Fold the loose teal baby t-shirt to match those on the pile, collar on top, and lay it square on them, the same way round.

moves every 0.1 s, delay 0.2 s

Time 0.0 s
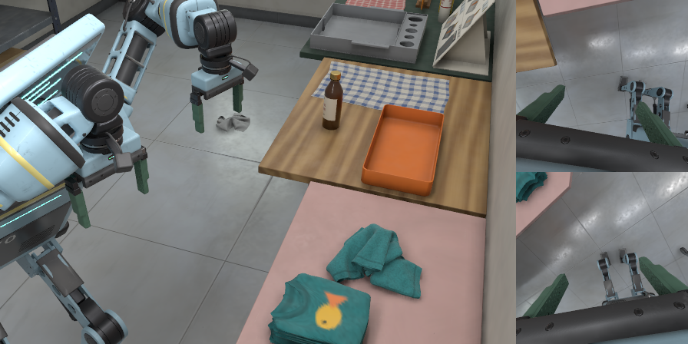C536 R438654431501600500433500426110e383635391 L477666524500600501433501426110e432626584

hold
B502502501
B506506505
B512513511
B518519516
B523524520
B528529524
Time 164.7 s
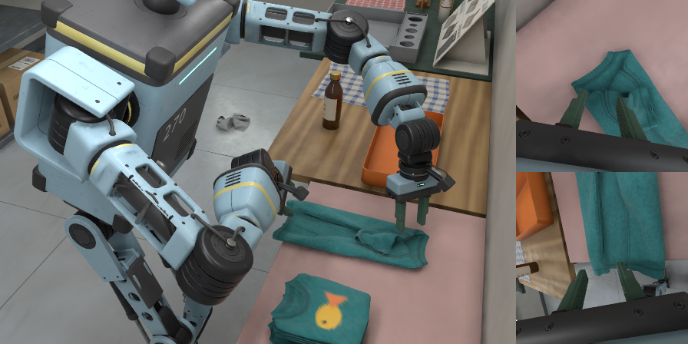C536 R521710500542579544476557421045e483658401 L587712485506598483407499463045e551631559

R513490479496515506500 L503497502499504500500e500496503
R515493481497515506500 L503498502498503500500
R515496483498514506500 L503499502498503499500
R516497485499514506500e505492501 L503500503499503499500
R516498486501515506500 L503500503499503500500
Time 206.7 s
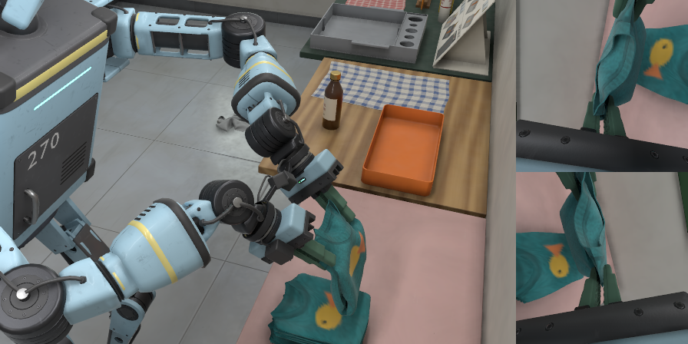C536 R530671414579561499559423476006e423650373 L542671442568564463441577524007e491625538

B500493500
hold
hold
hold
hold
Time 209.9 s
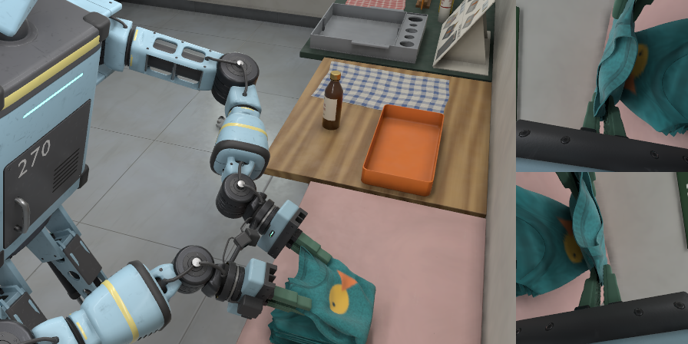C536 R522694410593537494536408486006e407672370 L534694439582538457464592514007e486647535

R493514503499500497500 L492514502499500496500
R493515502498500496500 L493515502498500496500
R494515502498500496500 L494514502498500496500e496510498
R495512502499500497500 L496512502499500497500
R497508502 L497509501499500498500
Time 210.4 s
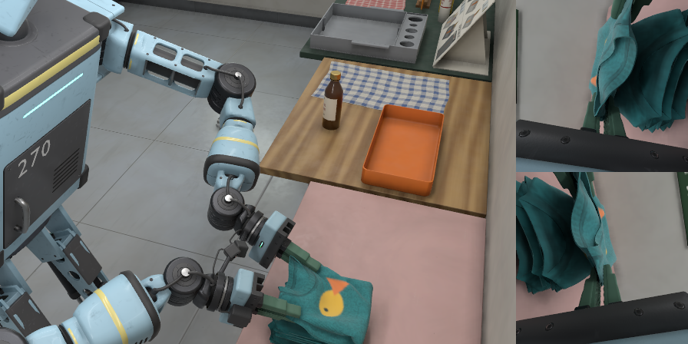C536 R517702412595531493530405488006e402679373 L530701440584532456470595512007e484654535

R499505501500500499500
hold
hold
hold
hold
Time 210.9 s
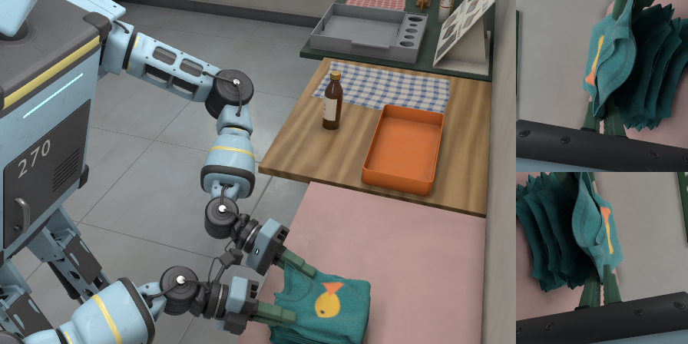C536 R516706412596528493527404489006e400682374 L528705441585529456473596511007e483657535

hold
R500499500 L500500501
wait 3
R500498500500500500518 L500498500500500500518
R500496500 L500496500
Re502496497
L500500500
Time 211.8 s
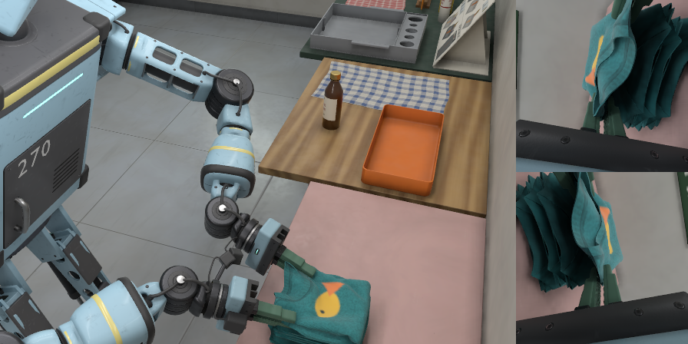C536 R516705412596528493527404489011e400682374 L528705441585529456473596511012e483657535

hold
hold
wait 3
R499500497 L501500503
R498500495 L502500506
R496500491 L503500509
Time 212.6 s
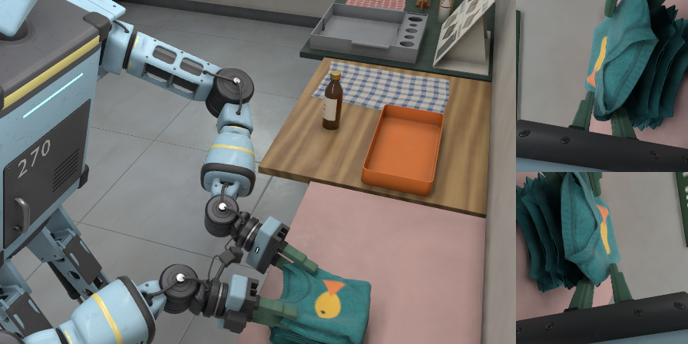C536 R516705412596528493527404489024e400681373 L528704441585529456473596511025e483656535

R495500489 L503500511
R495500488 L503500512
R494500489 L503500512
R493500489 L502500512
R493500490 L501500513
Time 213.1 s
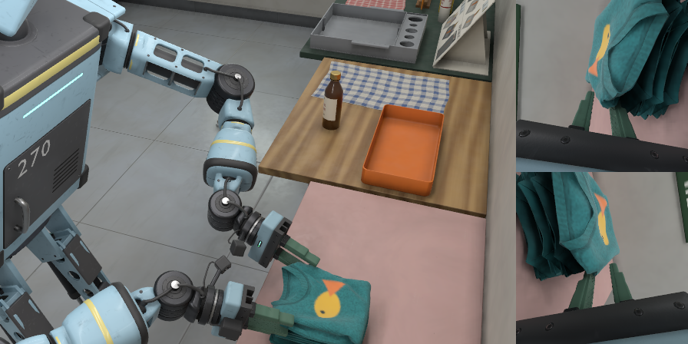C536 R514705408596528493527404489024e397680370 L530704446585529456473596511025e483656540

R493500491 L499499512e501496510
R492499492 L498499511e501495509
R490497493 L497498511
R489496495 L495497511
R490497497 L495497509
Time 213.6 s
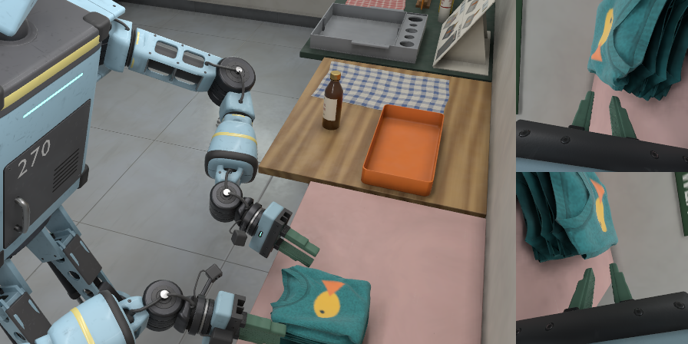C536 R510704402596528493527404489024e393679366 L530703452585529456473596511025e483654546

R493498498 L496497506
R497499499
hold
R500500500 L500500500
hold
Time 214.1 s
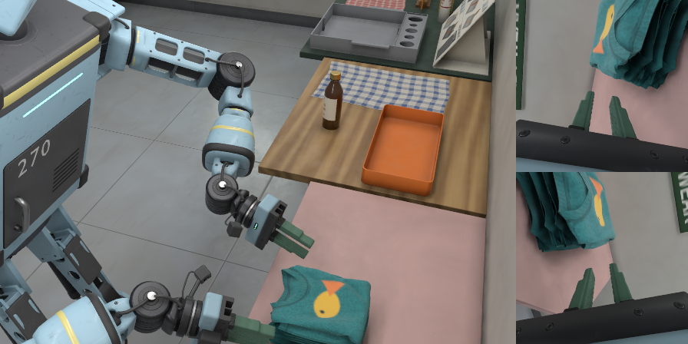C536 R505703401596528493527404489024e389678363 L528702457585529456473596511025e483654550

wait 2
R494495500500500502540 L496496503501500502540
R488490501501500504540 L490490507502500504540
R482483503502500505540 L484483510502500505540
R478480504503500507540 L481480512503500507540
R477476504504500508540 L480476512504500508540e504478513
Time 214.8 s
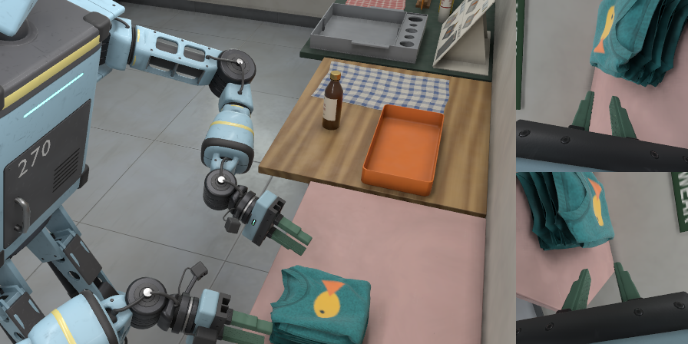C536 R503701401595531493530405488044e388676361 L525700458584532456470595512025e484652552

R479476504504500509537 L481475510504500509540e504476510
R480475505504500509500 L481475509504500509540e504477509
R480474505504500510500e504477487 L482474509504500509540
R481474505503499510500 L482473508504500510540
R483472505503499509500 L484472508504499509529
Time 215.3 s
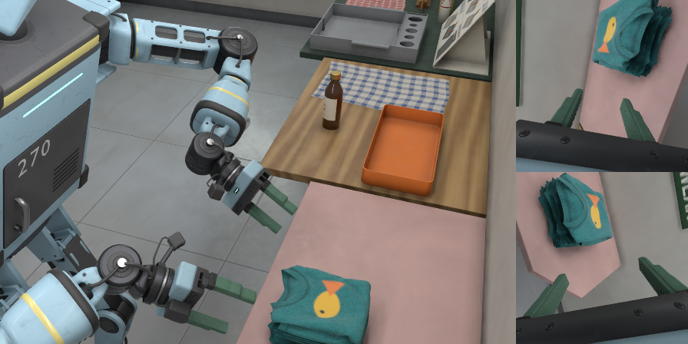C536 R491688403589545495543412482110e386667353 L515687464578547458456588518066e485641559

R486478505503500508500 L487478506503500507500
R490483504502500506500 L491484503502500505500
R496491502 L496492502502500503500
L499497500
hold
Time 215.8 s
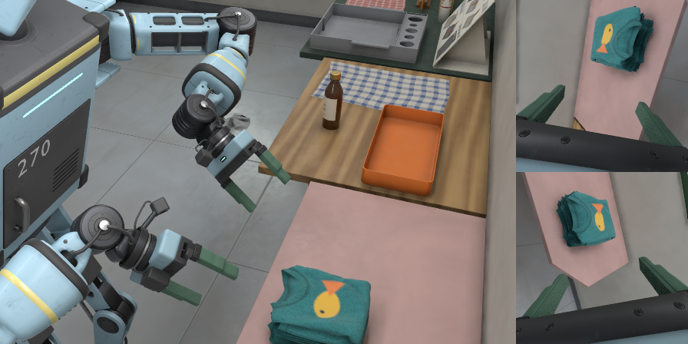C536 R482676406581558498557421477110e389657349 L507675468570560462444580523110e486631562

hold
hold
hold
hold
hold
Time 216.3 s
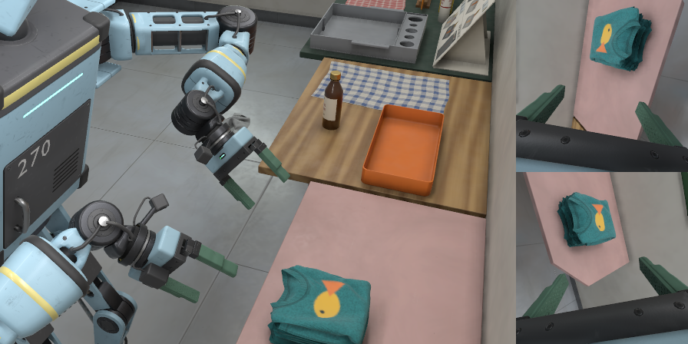C536 R482675406581559499557421477110e389657349 L506674468569561462443579524110e486630562

hold
hold
hold
hold
hold
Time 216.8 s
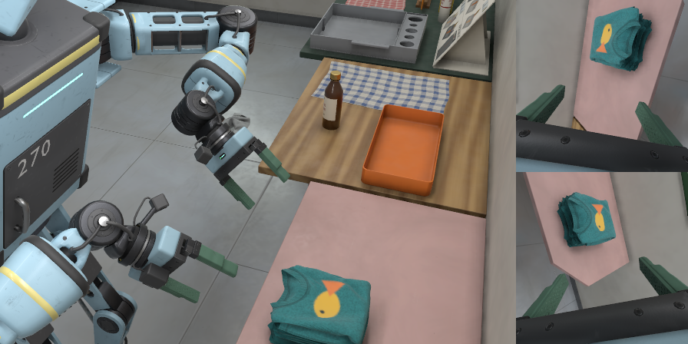C536 R482675406581559499557421477110e389657349 L506674468569561462443579524110e486630562

done
